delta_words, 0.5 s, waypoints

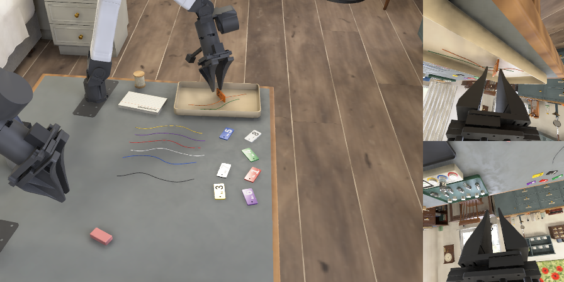R -255 587 564, 71 71 -5, 9 -1 100, 18. L 24 762 1177, 29 77 -58, 88 3 47, 22. Camera 795, 1 64 77, 100 -1 0

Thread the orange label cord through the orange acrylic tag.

R right 0 tipaway 0 close 1 L left 32 up 78 away 14 tipright 1
